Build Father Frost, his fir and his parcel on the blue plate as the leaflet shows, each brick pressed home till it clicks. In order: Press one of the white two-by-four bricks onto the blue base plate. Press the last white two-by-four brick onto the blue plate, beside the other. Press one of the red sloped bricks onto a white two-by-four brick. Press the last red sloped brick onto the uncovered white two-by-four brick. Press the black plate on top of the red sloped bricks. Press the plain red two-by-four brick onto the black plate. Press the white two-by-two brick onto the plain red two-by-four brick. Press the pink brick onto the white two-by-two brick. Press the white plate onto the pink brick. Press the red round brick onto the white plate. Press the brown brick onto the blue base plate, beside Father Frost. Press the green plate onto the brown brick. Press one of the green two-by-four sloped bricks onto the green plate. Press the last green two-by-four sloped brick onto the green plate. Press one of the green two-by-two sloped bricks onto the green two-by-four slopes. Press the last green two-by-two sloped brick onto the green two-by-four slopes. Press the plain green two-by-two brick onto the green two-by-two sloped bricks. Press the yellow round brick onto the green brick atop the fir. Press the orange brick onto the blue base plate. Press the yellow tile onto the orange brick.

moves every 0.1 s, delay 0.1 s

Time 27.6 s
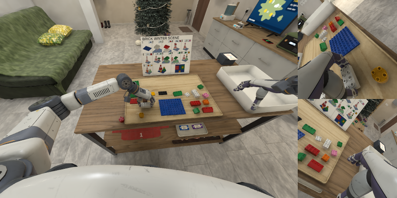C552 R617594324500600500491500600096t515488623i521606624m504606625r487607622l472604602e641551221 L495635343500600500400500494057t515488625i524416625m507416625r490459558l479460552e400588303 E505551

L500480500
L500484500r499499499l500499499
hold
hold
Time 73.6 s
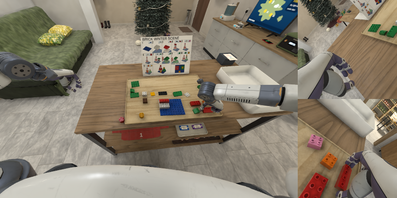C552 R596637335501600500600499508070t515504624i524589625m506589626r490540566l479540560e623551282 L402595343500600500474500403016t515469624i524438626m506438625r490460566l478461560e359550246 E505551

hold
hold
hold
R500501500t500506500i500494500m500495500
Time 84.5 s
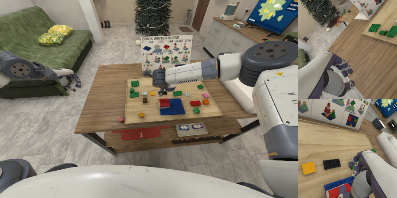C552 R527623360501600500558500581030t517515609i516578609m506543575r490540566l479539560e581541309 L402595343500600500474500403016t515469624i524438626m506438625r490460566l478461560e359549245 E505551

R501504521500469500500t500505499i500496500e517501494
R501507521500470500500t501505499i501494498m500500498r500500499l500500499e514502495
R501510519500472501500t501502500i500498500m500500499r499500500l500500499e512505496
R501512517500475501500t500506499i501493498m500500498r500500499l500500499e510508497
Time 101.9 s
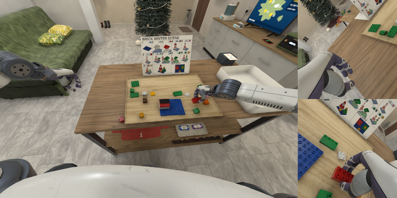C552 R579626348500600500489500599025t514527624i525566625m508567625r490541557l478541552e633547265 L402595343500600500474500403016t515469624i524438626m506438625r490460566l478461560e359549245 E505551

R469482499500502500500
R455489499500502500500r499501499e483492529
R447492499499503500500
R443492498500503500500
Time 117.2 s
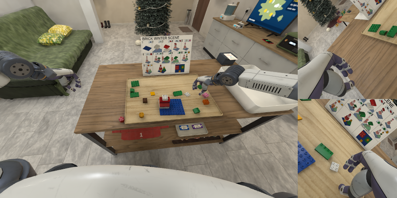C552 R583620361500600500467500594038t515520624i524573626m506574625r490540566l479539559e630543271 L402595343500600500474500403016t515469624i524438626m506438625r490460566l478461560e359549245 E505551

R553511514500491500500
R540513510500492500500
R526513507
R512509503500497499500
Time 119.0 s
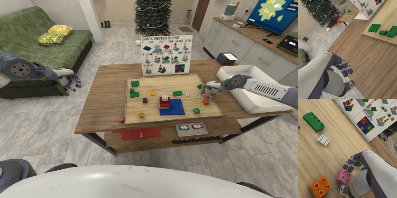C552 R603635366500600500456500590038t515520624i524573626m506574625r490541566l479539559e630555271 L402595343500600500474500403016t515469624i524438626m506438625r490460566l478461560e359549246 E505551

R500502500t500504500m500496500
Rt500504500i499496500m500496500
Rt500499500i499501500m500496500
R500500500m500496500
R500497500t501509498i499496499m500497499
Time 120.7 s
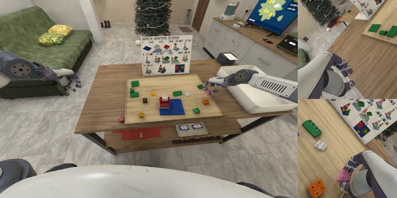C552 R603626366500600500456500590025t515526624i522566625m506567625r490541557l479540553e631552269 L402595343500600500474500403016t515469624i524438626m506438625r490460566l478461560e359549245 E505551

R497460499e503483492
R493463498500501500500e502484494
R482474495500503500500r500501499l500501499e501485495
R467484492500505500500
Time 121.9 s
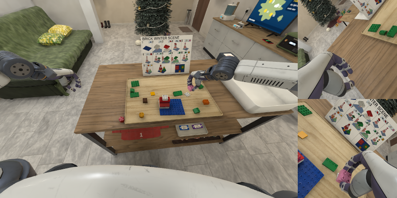C552 R565607356501600501476499597025t515526624i522566625m506567625r490542556l478542551e626536274 L402595343500600500474500403016t515469624i524438626m506438625r490460566l478461560e359549246 E505551

R442495486500510500500e471490533
R442496485500510500500e467490534
R444500486500509501500e463492534
R450508487500508501500
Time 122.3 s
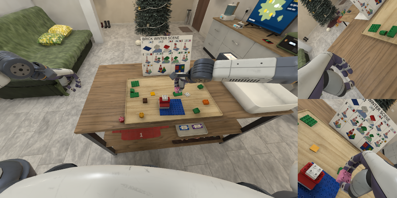C552 R540605350501600500489500599025t515526624i522566625m506567625r490542556l478542551e616532287 L402595343500600500474500403016t515469624i524438626m506438625r490460566l478461560e359549246 E505551

R460513490500506500500
R474515494500504500500
R485512497
hold
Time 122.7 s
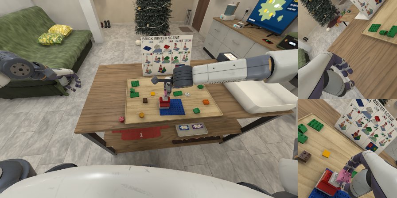C552 R526609347501600500497500600025t515526624i522566625m506567625r490542556l478542551e603533297 L402595343500600500474500403016t515469624i524438626m506438625r490460566l478461560e360549245 E505551

hold
R500500500500501500500
hold
hold
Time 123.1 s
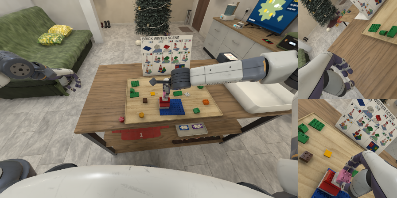C552 R525610346500600500497500600025t515526624i522566625m506567625r490542556l478542551e602534299 L402595343500600500474500403016t515469624i524438626m506438625r490460566l478461560e359549246 E505551

R499504499
R498508498
R500508499
R502504502
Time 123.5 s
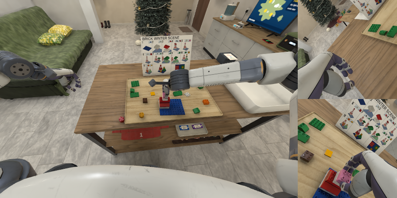C552 R525612346500600500498500600025t515526624i522566625m506567625r490542556l478542551e601535299 L402595343500600500474500403016t515469624i524438626m506438625r490460566l478461560e359549246 E505551

R503504503
hold
R499502501
R497502499t504540482m500481492r500501500
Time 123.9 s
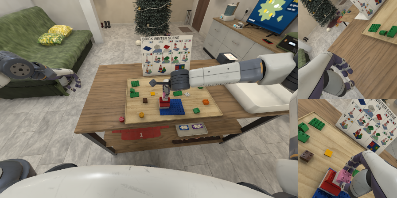C552 R525612347500600500498500600025t515526624i522566625m506566625r490542556l478542551e602536300 L402595343500600500474500403016t515469624i524438626m506438625r490460566l478461560e360549246 E505551

R498502497e498497501
R501502497
R503503500
R503502503
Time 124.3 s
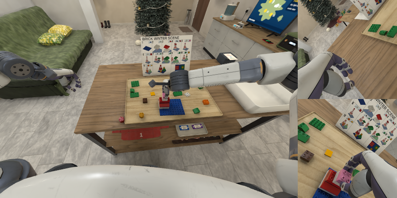C552 R525612346500600501498499600025t514527624i523566625m507567625r490543556l478542551e601535299 L402595343500600500474500403016t515469624i524438626m506438625r490460566l478461560e360549245 E505551

R502503502
R501505501
R500510500
R500516500
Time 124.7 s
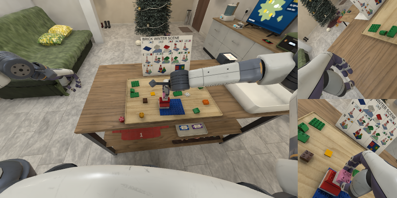C552 R525612347500600501498499600025t514526624i523566625m507567625r490543556l478542551e601535300 L402595343500600500474500403016t515469624i524438626m506438625r490460566l478461560e360549246 E505551

R501520500
R501522500t506541482
R501523500
hold
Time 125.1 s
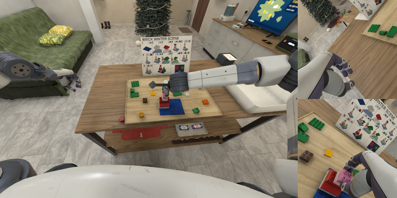C552 R525614348500600503498497600025t514526624i522565624m507566624r490543556l478542551e601537301 L402595344500600501474501403016t515469624i524438626m506438625r490460566l478461560e360549247 E505551

R501517500
R501512499
R501511499
hold
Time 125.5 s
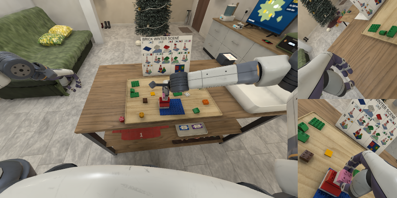C552 R525614347500600502498498600025t514525624i522565624m507565624r490543556l478542551e601537301 L402595343500600500474500403016t515469624i524438626m506438625r490460566l478461560e360549246 E505551

hold
R501507499t504532488i499485496m499487495e497498501
R501502499t501512498i500495499m499495499e498496500
R500502500t500499500i500501500m500501500
R500502500t500497500i499503500m500502500
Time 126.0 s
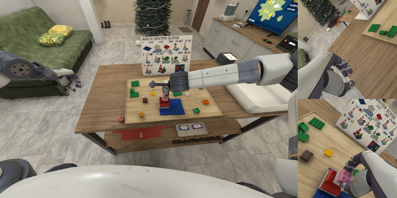C552 R525613347500600501498499600026t514525624i523566625m507566624r490543556l478542551e601536300 L402595343500600500474500403016t515469624i524438626m506438625r490460566l478461560e360549246 E505551

Rt500496499i499505500m501505500
R501500499t501494500i500508501m500507501r500498503l501498502
R501495500t501497500i501506501m500506501r500499503l500499503
R502489501i501502501m499502501r500498507l501498506
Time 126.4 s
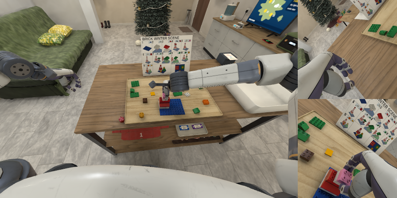C552 R525614346500600500498500600036t514520624i522571625m507571624r490543557l478542551e601536300 L402595343500600500474500403016t515469624i524438626m506438625r490460566l478461560e359549246 E505551

R506483504500498500500t500502500i501499500r500500504l500499503
R514482507500496500500r500499503l501498503
R526487513500492500500r500500502l501499503
R537495518500489500500e529499477
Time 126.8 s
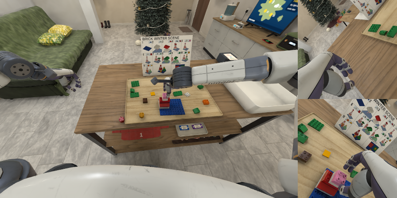C552 R528609347500600500495500600038t515520624i523573626m506573625r490541562l478539556e604533297 L403595343500600500474500403016t515469624i524438626m506438625r490460566l478461560e360549246 E505551

R542500521500488500500r500500502e530500475
R540501520500488500500r500500502
R531501516500490500500l500500501
R521501511500493500500r500499501
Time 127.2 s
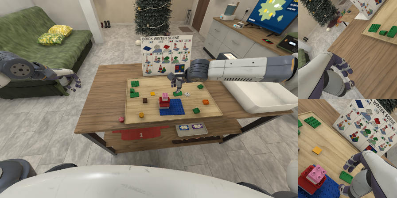C552 R542607355500600500481500598038t515520624i523573625m506573625r490541565l479539559e614533288 L402595343500600500474500403016t515469624i524438626m506438625r490460566l478461560e359549245 E505551

R511500506
hold
hold
hold
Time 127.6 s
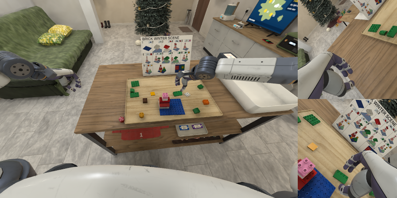C552 R547607357500600500475500597038t515520624i523573625m506573625r490540566l479539560e617534286 L402595343500600500474500403016t515469624i524438626m506438625r490460566l478461560e359549245 E505551

Rt500499500i500502500
Rt500492502i499510502m499492497
Rt500481502i496522502m499478480
Rt500473499i493525499m500472460
Rt500476497i494521496m501481456
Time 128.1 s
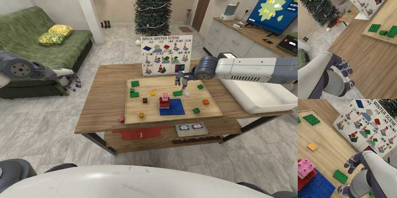C552 R547607357500600500475500597047t515511626i522585628m506562619r490540566l479539560e617534286 L402595343500600500474500403016t515469624i524438626m506438625r490460566l478461560e359549246 E505551

Ri495511496
Rm501498491
Ri499502499m500500497
hold
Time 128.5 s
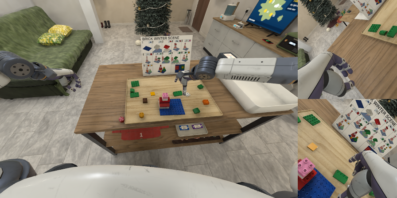C552 R547607357500600500475500597071t515488623i515604624m506543576r490540566l479539560e617534286 L402595343500600500474500403016t515469624i524438626m506438625r490460566l478461560e359549246 E505551

R501501500t500506501i500488502
R505504502500498500500t500512501i500481497
R510509505500497500500t501514501i500484496
R520518510500494500500t500512497i500486484
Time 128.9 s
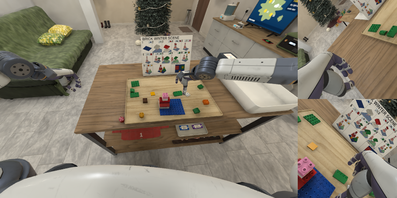C552 R548608358500600500473500596055t515497624i515589623m506544575r490540566l479539560e618534285 L402595343500600500474500403016t515469624i524438626m506438625r490460566l478461560e360549246 E505551

R528525514500492500500t500511491i501489486
R536531518500490500500t500513483i501490489
R539533519500489500500t501509486i501497497e506516497
R538533519500489500500t501511491i501496500e503517500
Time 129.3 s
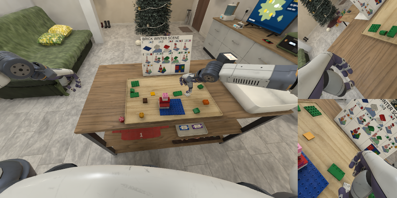C552 R559618363501600500463500593031t516513612i516575608m506544575r490540566l479539560e620539284 L402595343500600500474500403016t515469624i524438626m506438625r490460566l478461560e359549246 E505551

R533529517501490500500t500505501i501493498m500500498r500500499l500501499e501517502
R525523513501492500500t500502499i500497500m500500499r500501500l500501500
R517515509501494500500t500504498i500495499
R508508504t501513494i502489496m500500498r500501498l500500498
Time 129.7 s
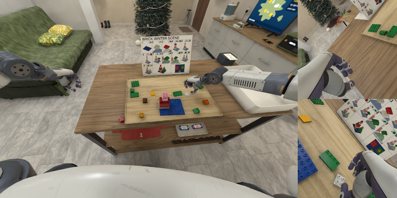C552 R570628369500600500453500588022t516520609i517570607m506544573r490540565l479539559e621546284 L402595343500600500474500403016t515469624i524438626m506438625r490460566l478461560e359549245 E505551

R503503501t500501499i500501500m500500501r500499500l500499500
Ri499506502r500499501
Rl500500501
hold
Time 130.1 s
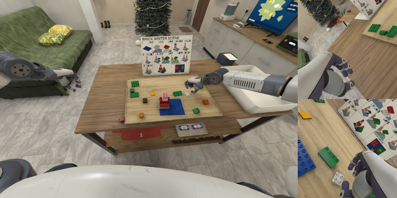C552 R572630370500600501450500587019t516523606i517570607m506544574r490540566l478539559e621548284 L402595343500600500474500403016t515469624i524438626m506438625r490460566l478461560e360549246 E505551

R500508500
R499520499
R499528499
R499528499
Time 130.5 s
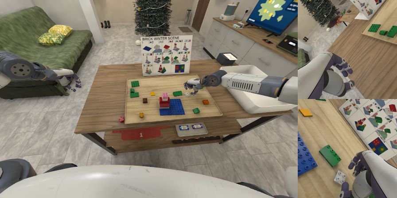C552 R572634370500600501450500587021t516522606i517572608m506544574r490540566l478539559e621550284 L402595343500600500474500403016t515469624i524438626m506438625r490460566l478461560e360549246 E505551

R500519500
R500509500
hold
hold
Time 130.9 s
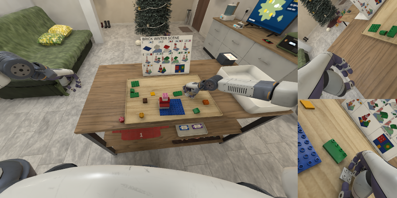C552 R572641370500600501451500587021t516522606i517572608m506544574r490540566l478539559e620554286 L402595343500600500474500403016t515469624i524438626m506438625r490460566l478461560e359549246 E505551

R500500500t500501500i500498500
R500501500t501505500i501495500
R500502500i501495500
R500502500i501495500
Rt500501500i500499500
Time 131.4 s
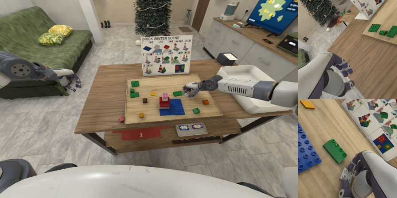C552 R572641370500600501451499587015t517525607i518568608m506544574r490540566l478539559e620554286 L402595343500600500474500403016t515469624i524438626m506438625r490460566l478461560e359549246 E505551

Rt500500499i500498499m500500499r500500499
Rt500502499i500496498m500500497r500500497l501500498
R500498500t500504498i501494497
R500495500i501494498m500500497r500500497l501501497
R500491500t500506498i501492498m500500497r500500497e501493500
R500488500m500500497r500500497l501500498
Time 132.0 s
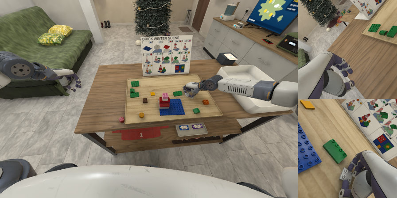C552 R572640370500600501450500587015t517525606i517567608m506544571r490540563l479539557e620554286 L402595343500600500474500403016t515469624i524438626m506438625r490460566l478461560e359549246 E505551

R500486500m500500497r500500497l500500498
R500486500
R500489500m500500497r500500497l500500498
hold
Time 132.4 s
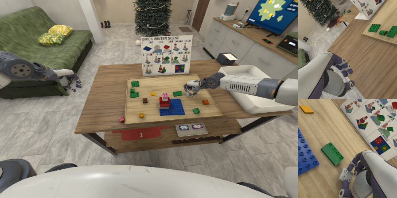C552 R572636370500600501451500587015t517525607i517567608m506544568r491540560l479540554e621551285 L402595343500600500474500403016t515469624i524438626m506438625r490460566l478461560e360549246 E505551

R500500500499500500500m500500497r500501498l500501498
hold
R500500500
Rm500501498r499501499l500501499
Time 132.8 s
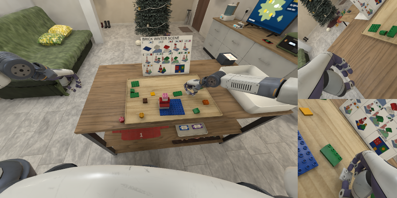C552 R572634370500600500451500587015t517525607i517567608m506544564r491540558l479541552e621551285 L402595343500600500474500403016t515469624i524438626m506438625r490460566l478461560e359549245 E505551

R500496500
R500491500
R500479500r500502499
R500465500e504484494
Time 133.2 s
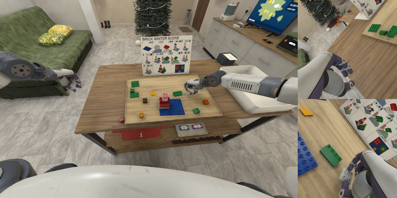C552 R572633370500600500451500587016t517525607i517567608m506545563r490541557l478542552e621550284 L402595343500600500474500403016t515469624i524438626m506438625r490460566l478461560e359549245 E505551

R499455500e505478491
R498453499500501500500e505478490
R492459496500503500500e502478493
R482471491500505500500
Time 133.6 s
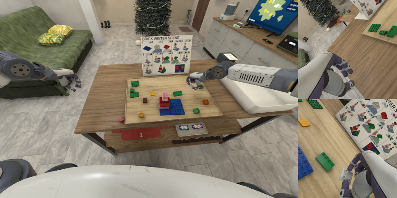C552 R572618370500600500451500587016t517525607i517567608m506545562r490543556l478542551e623543281 L402595343500600500474500403016t515469624i524438626m506438625r490460566l478461560e359549246 E505551

R469482484500508500500
R457489479500512500500
R451491475500514500500
R448491474500515500500
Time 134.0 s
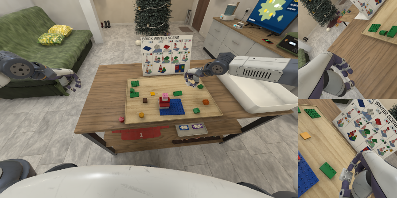C552 R561609364500600500460500592016t517525607i517567608m506545562r490543556l478542551e621535281 L402595343500600500474500403016t515469624i524438626m506438625r490460566l478461560e359549246 E505551

R447492473499515500500
R447492474499515500500e473488523
R450497476500514500500e470490525
R454505478500513501500e467495526
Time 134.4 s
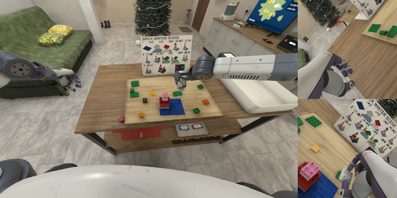C552 R542606354501600500478500598016t517525607i517567608m506545562r490543556l478542551e614530288 L402595343500600500474500403016t515469624i524438626m506438625r490460566l478461560e359549246 E505551

R464513482500511501500
R476516488500508500500
R487513493500504500500
R495507497
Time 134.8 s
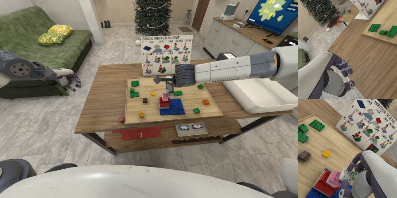C552 R527609347501600501493500600016t517525607i517567608m506545562r490543556l478542551e603530297 L403595343500600500474500403016t515469624i524438626m506438625r490460566l478461560e360549246 E505551

hold
hold
R499505498500501500500t500508497i502491496
R498508498t500512495i502488494m500500501
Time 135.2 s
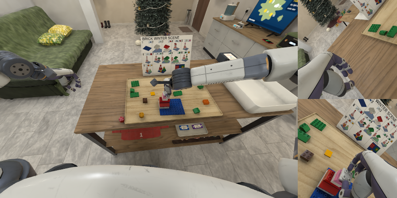C552 R526611346500600500494500600016t517525607i517567608m506545562r490543556l478542551e601531298 L402594343500600500474500403016t515469624i524438626m506438625r490460566l478461560e359549246 E505551

R499508499500501500500i502487494
R502503502t501514494i503486493
R503503503
R503503504
